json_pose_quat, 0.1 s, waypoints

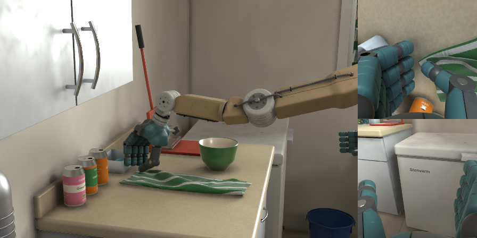R 596 -353 849, 52 84 -13, 85 -53 -2, 156, tips 0 -96 181, 43 93 184, 14 93 184, -14 93 184, -43 93 184. L 628 752 951, 32 28 -90, -92 -15 -37, 12, tips 0 21 180, 43 -17 183, 14 -17 183, -14 -17 183, -43 -17 183. Camera -901 1495 1521, 84 -50 -23, -51 -86 0
{"right": {"position": [0.596, -0.353, 0.849], "rotation": [0.327, -0.658, -0.360, -0.574], "gripper": 0.156, "thumb": [0.000, -0.096, 0.181], "index": [0.043, 0.093, 0.184], "middle": [0.014, 0.093, 0.184], "ring": [-0.014, 0.093, 0.184], "little": [-0.043, 0.093, 0.184]}, "left": {"position": [0.628, 0.752, 0.951], "rotation": [0.216, -0.756, 0.617, -0.037], "gripper": 0.012, "thumb": [0.000, 0.021, 0.180], "index": [0.043, -0.017, 0.183], "middle": [0.014, -0.017, 0.183], "ring": [-0.014, -0.017, 0.183], "little": [-0.043, -0.017, 0.183]}}

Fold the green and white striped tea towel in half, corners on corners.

{"right": {"position": [0.596, -0.352, 0.849], "rotation": [0.327, -0.658, -0.360, -0.575]}, "left": {"position": [0.628, 0.753, 0.952], "rotation": [0.213, -0.755, 0.619, -0.037], "gripper": 0.014, "index": [0.043, -0.019, 0.184], "middle": [0.014, -0.019, 0.184], "ring": [-0.014, -0.019, 0.184], "little": [-0.043, -0.019, 0.184]}}
